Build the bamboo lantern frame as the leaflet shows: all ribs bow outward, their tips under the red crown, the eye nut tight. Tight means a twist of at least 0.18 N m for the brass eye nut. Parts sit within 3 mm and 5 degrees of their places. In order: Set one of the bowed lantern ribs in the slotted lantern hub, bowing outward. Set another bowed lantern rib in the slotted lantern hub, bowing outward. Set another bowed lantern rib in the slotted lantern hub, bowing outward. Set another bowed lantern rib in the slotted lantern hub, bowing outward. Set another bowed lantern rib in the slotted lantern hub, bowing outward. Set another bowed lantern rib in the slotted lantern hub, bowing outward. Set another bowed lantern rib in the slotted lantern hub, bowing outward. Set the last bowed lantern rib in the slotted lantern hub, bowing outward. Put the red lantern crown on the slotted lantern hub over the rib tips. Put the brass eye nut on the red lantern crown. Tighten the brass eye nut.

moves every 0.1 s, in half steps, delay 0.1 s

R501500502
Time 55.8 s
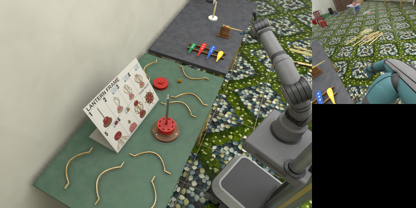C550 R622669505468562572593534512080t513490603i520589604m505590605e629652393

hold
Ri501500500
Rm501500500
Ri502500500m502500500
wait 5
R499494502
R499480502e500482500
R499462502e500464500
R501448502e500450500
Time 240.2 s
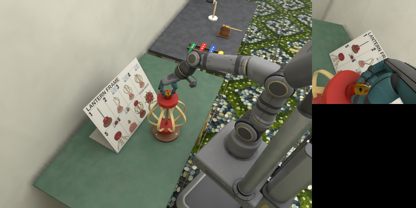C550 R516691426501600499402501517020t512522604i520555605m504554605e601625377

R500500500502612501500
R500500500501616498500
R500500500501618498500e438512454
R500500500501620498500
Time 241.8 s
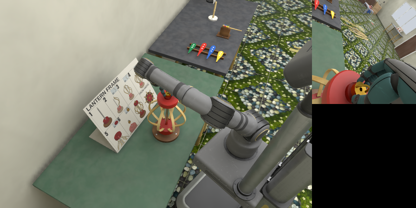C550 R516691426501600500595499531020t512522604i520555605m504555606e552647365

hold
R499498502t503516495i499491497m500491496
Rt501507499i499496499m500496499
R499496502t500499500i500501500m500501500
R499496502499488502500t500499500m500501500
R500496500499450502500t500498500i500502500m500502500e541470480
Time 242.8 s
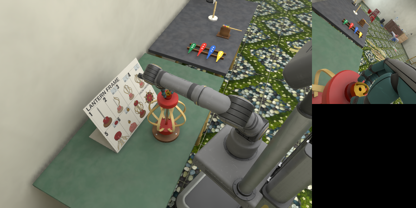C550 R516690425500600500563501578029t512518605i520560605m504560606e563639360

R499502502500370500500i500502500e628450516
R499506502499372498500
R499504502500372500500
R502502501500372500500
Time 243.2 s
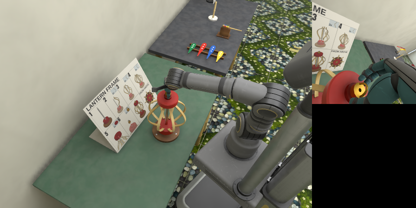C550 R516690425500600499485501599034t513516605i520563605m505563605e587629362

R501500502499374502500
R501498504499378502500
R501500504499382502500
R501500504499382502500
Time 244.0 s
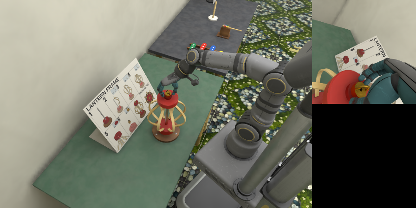C550 R516691425501600500400501495034t513516605i520563605m505563605e599625381

R499496502498372501500
R499498502498372501500
R501498502498372501500
R501498502498370499500
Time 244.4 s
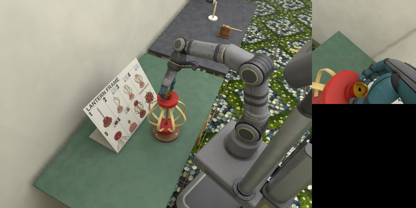C550 R516691426500600501443500418034t513516605i520563605m505563605e584627394

R501498502498372499500
R500498500498406499500
R502498501498450499500
hold
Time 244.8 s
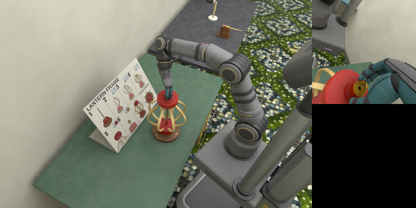C550 R516691426500600499511499401034t513516605i520563605m505563605e571635403

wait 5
R501500502
hold
hold
hold
Rt500505500i500496500m500496500
Rt500506500i500494500m500495500
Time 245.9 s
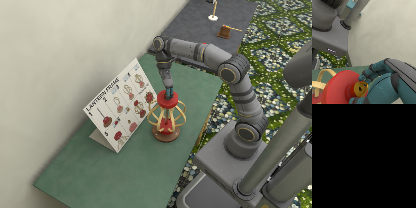C550 R516691426500600499514499401034t513516605i520563605m505563605e570635404

Rm500495500
Rt500505500i500494500m500495500
Rt500499500i500494500m500495500
Ri500499500m500497500
Rt501507498i499497499m500498499
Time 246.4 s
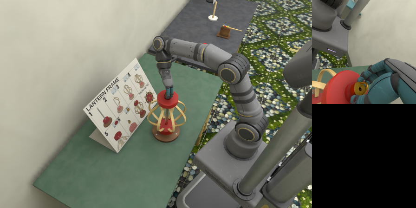C550 R516691426500600499514499401023t513521605i520557606m505557606e570635404

Rt501517496i499494498m500496498
Rt502523493i498490497m500492496
hold
R502498501500512500500i498488496m500490496
R502498501502550501500
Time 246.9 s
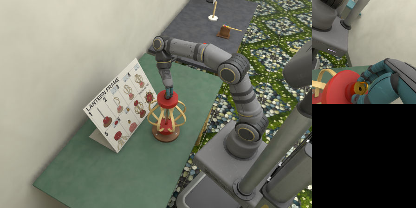C550 R516691426500600499514499401020t512523604i520556606m505556605e570635404

R502498501502588501500
R501498502500612500500
R499498502498616499500
R499498502500618500500
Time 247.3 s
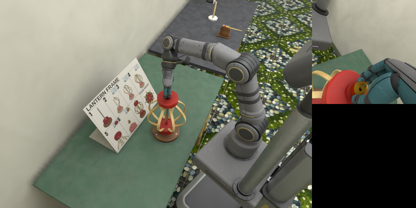C550 R516691426500600500469500405020t512523604i520556605m506556605e578631399

R500498500500618500500
R502498501500618500500
R500498500500616500500
R499498502500616500500
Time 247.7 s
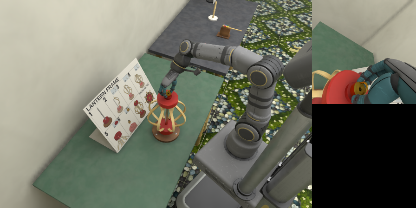C550 R516691426501600500412500453020t512522604i520556605m506555605e592626388

R500498500500616500500
R499498502502614501500t504521493i499489497
R500498500502612501500
R500498500502612501500e489508435
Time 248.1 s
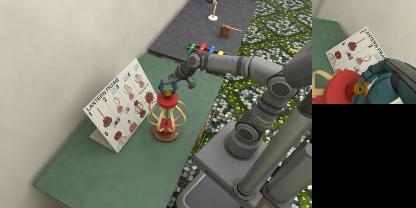C550 R516691426501600499403501525020t512523604i520556605m506555605e603625377

R500498500500612500500
R498498501501614498500
R498498501502614499500e442506478
R498498501502604499500
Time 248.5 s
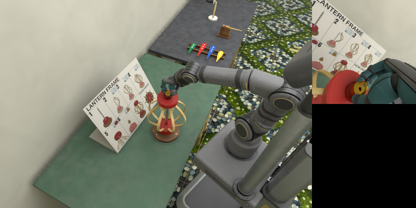C550 R516691426500600498444501583020t512523604i521556605m506556605e599627366

R499500502502592499500t505521493
R499500502501582498500
R499496504500572500500e453498543
R499494504500562500500e444512493
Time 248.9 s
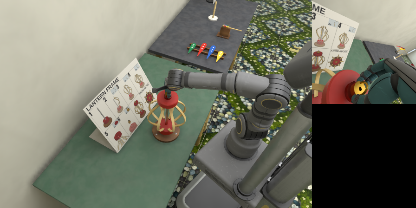C550 R516691425500600500502500600020t512523604i521556605m506556605e589627370

R499496502500554500500
R499498502499554498500
R499496504498570499500
R499496504498592499500
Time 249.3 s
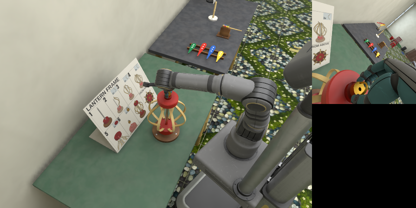C550 R516691426500600500535500594020t512522604i521555605m506555605e578630367

R499498504500608500500e387564498
R499498504499614498500
R499498504499586498500
R499498504498546499500t506521493
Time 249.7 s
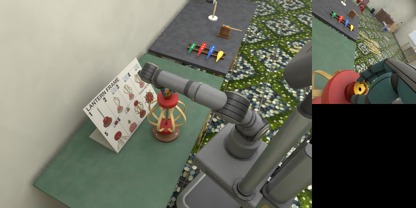C550 R516691425500600500587500550020t512522604i521555605m506555605e559641364

hold
hold
Rt505519494i498490497m499492497
R499496504498498499500t502509498i499496499m500496499
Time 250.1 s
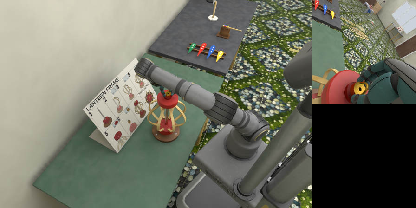C550 R516691425500600500595500531020t513522604i521555605m506555605e554644367

R499496504498496499500t499500500i500501500m500501500
R499496504500490500500t500499500
R499496502500456500500t500498500i500502500m500502500e537474485
R501498502500418500500t501498500i500502500m500502500
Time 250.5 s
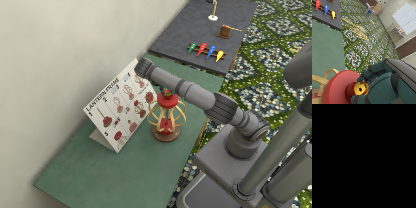C550 R516691426500600500594500534024t512521605i521557606m505557605e554644367

R502498501498390499500t500496500i500504500m500503500
R502496501500386500500t500496500i500505500m500505500e619432503
R502496501500396500500m500504500
R501498502500410500500m500502500
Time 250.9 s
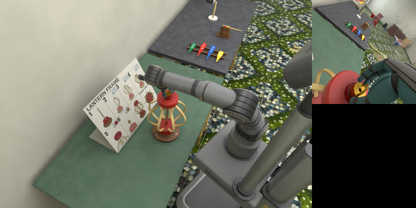C550 R516690426500600500559500581030t512517605i521560606m505560605e570634364

R499504502498418499500e588468534
R499506502498414499500e569488490
R500502500500408500500
R500496500501400502500
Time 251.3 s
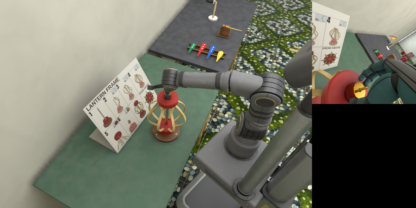C550 R516691426501600499506501600034t512516605i521563606m505563605e587627369

R499494502499392502500
R501496504499388502500
R501498504499388502500
R501500504499390502500
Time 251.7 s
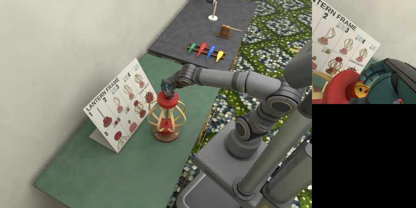C550 R516690425501600499442501581034t512516605i521563606m505563605e599627366

R501500504500390500500
R501500504500388500500
R499498504499384502500
R499498504499382502500
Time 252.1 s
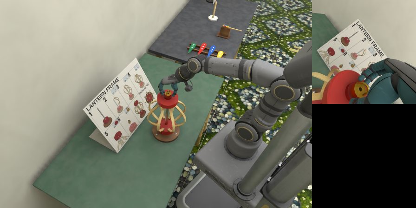C550 R516691425501600500403501524034t512516605i521563606m505563605e603625377

R499496504499382502500
R499498502498382501500
R499498502498382499500
R499500502498382499500
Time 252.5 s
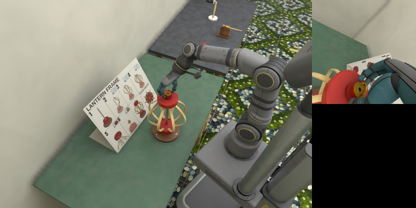C550 R516691426500600501413500451034t512516605i521563606m505563605e592626388

R501500502498382499500
R501500502498382499500
R501500502498382499500
R499498502498402499500
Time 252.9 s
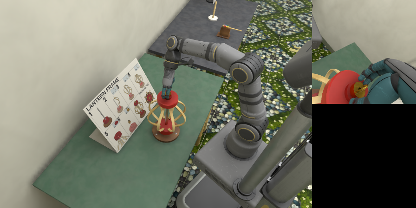C550 R516691426500600500470500405034t512516605i521563606m505563605e577631399

R500498500500442500500
hold
R502500501
hold
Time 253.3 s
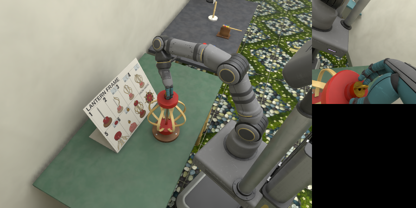C550 R516690426500600500515500401034t512516605i521563606m505563605e570635403

R501500502
Rt501506500i499494500m500495500
R503500503
Rt500506500i500494500m500495500
Rt500505500i500494500m500495500
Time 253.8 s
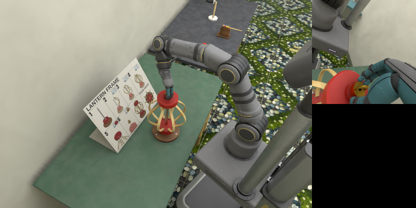C550 R516691426500600500514500401027t513520605i520559606m505559605e570635403

R501500502500518500500t500500499i500498500m500499500
R501500502500558500500t501507498i499496498m500497498
R501500502500594500500t501515495i499493497m500493497
R501498502500614500500t502520494i498489497m499490496
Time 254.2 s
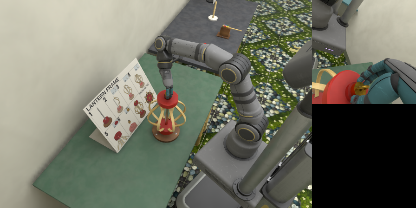C550 R516691426500600500501500400023t513522604i520557606m506558605e572634402

R500498500500618500500
R500498500500618500500
R499498502500618500500
R499498502500616500500i499490497
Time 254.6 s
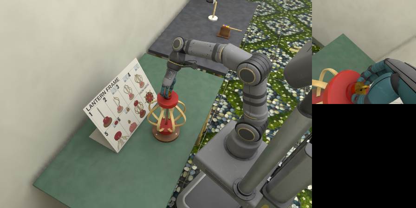C550 R516691426501600500433501426020t513523604i520556606m505556605e585627393

R499498502499616502500
R499498504500616500500
R499498504500616500500
R499498504502616501500
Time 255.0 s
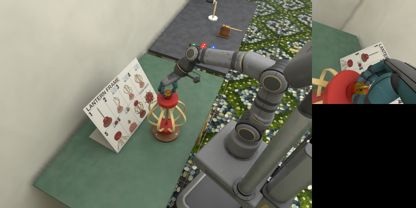C550 R516691426501600499400501491020t513523604i521556605m505556605e599625382

R501498502502614501500
R499498504502612501500e486508436
R499498504500612500500
R499498504500616500500
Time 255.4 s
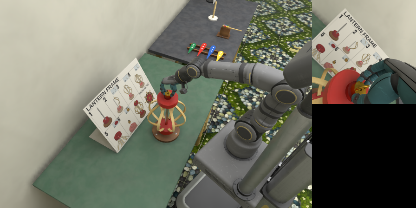C550 R516691425501600500420501560020t513524604i521556605m505556605e603626371

R501498504502616501500
R501500504502612501500
R501502502500606500500
R501498502500590500500
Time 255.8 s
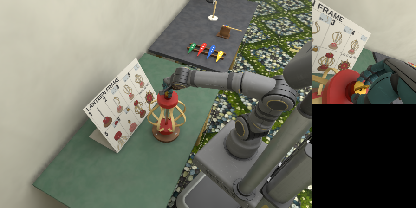C550 R516691425501600500480501598020t513523604i521556605m505556605e593627368

R501496504501574502500e476506672
R501496504501564502500i497489497m501493498
R501500504502564501500
R501500504501582498500
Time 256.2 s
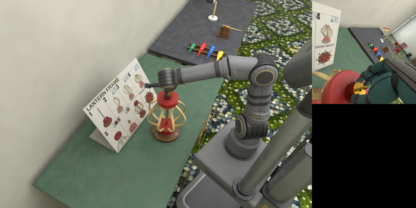C550 R516691426499600500531501595020t513522604i521555605m505555604e588627395

R501500502499600498500
R501502502499614498500e421540530
R501500502499610498500e431530502
R502500501501576498500i499492497
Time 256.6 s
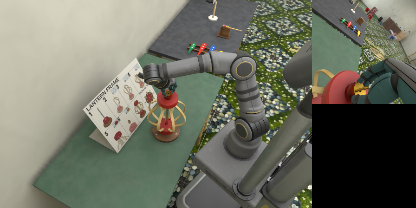C550 R516691426500600500579500561020t512522604i520554605m506555605e575634406

Rt504521493
hold
hold
Rt504516495i499494498m500495498
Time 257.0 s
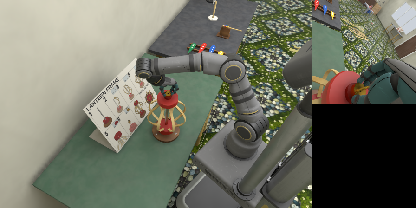C550 R516691426501600500595499532020t511522604i520554605m506555605e569636406

R501500502498498501500t501505499i499498499m500498499e501496488
Rt500499500i500501500m500501500e500494485
R502500501499490502500t500499500
R502500501499454502500t500499500i500502500m500502500
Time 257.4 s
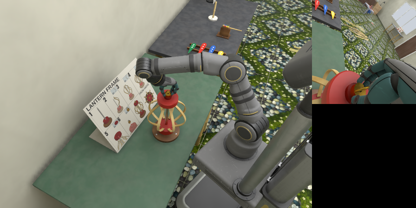C550 R516691426500600500595500532022t511521605i520555605m506556605e569636404

R500500500500414500500t500498500i500503500m500503500
R500500500500390500500t500495500i500506500m500506500
R502498501500382500500t501496500m500504500
R502498501500382500500m500503500
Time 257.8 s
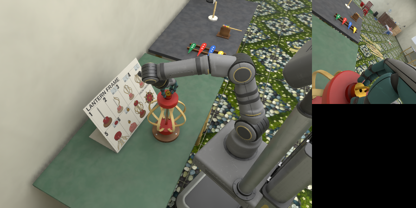C550 R516691426500600500572500569028t511518605i520558605m506560605e576631398

R502498501500382500500t501500500
R502500501500382500500
R502498501499382502500
R501498502498382501500
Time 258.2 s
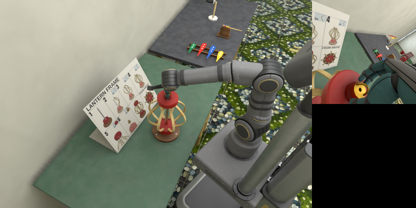C550 R516691426501600500504500600034t512516605i520562605m506562605e591625381

R499496502499382502500
R499496504499384502500
R499496504499388504500
R499498504497392503500
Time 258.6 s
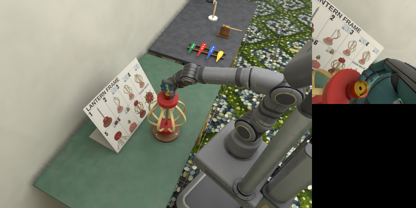C550 R517691425501600500434501575033t512516605i520562605m506562605e602626371

R499500504498394501500
R497500503498390501500
R498500501498386501500
R498498501498382501500
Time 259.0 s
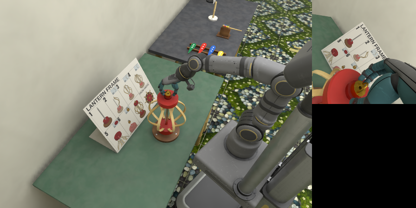C550 R517691426501600500401501516033t512516605i520562605m506562605e604625380

R498498501498380501500
R498498501498380501500
R498500501498380501500
R498500501498380499500
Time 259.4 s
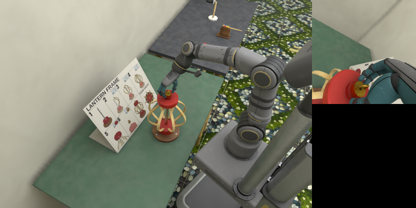C550 R516691426500600501417501444033t512516605i520562605m506562605e590626389

R499502502498380499500
R500502500498380499500
R502500501498382499500
R500500500498408499500
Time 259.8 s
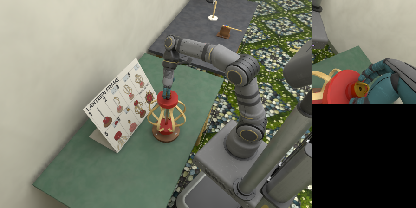C550 R516691426500600501470500405033t512516605i520562605m506562605e573632398

R499500502499450498500
hold
R502498501500498500500
hold
